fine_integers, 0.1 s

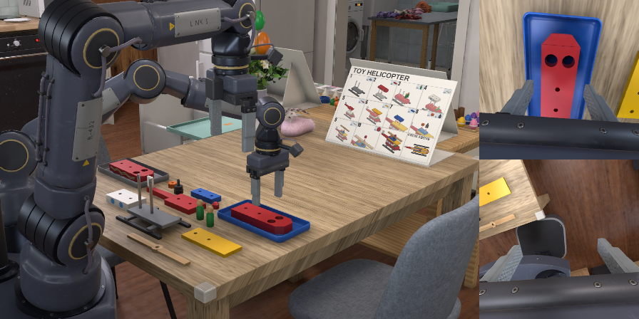R 386 -204 357, 0 0 -100, 0 -100 0, 110. L 652 86 82, 0 1 -100, -97 -25 0, 73. Base. Camera -161 -1186 693, 47 82 -32, 87 -50 0
38555,-20378,35717,31410,6,-28,11000,65161,8603,8233,-24844,19193,112,7252,0,0,0

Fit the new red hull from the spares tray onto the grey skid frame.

38545,-20365,35722,31406,6,-22,11000,65434,7774,6207,-24834,19189,32,7252,0,-11,-2
